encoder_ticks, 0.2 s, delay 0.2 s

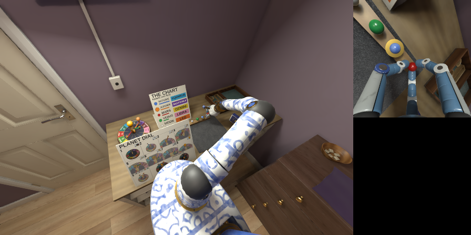R joints 85 61 40 89 -25 21 24, 459 -460 71, 50 -8 -86, 28 -93 24, 16, tips 0 -16 146, 14 9 146, -14 8 146. Torso joints 588. Base. Camera 7 112 809, 56 -33 -76, -50 -87 0
3010,2747,2502,3060,1765,2284,2323,16,0,-16,146,14,9,146,-14,8,146,588,0,0,2048

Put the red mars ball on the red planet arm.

3011,2739,2506,3063,1769,2289,2323,1,0,-7,142,3,1,140,-3,2,141,588,0,0,2048
